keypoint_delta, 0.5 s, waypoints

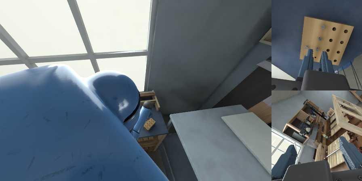R 482 93 -685, 40 1 -92, -67 69 -28, 94. L 98 823 415, 1 100 1, 70 1 -71, 18. Base. Head 62 46. Camera 1762, 0 72 69, 100 0 0

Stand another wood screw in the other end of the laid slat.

R500500500 L499541497498499495498500496 B500500500
